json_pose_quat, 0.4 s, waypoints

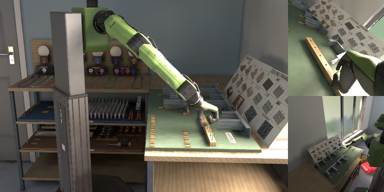R 263 -721 49, 10 -9 -99, 98 -17 12, 5, tips 17 33 106, 18 62 107, 7 43 74, -10 40 66. Base. Camera -728 -1667 579, 54 80 -28, 83 -56 0
{"arm": {"position": [0.263, -0.721, 0.049], "rotation": [0.069, 0.764, 0.641, 0.011], "gripper": 0.005, "thumb": [0.017, 0.033, 0.106], "index": [0.018, 0.062, 0.107], "middle": [0.007, 0.043, 0.074], "ring": [-0.010, 0.040, 0.066]}, "base": [0.000, 0.000, 0.000]}

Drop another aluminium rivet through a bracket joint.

{"arm": {"position": [0.263, -0.721, 0.039], "rotation": [0.069, 0.787, 0.613, 0.009], "middle": [0.006, 0.043, 0.074]}}
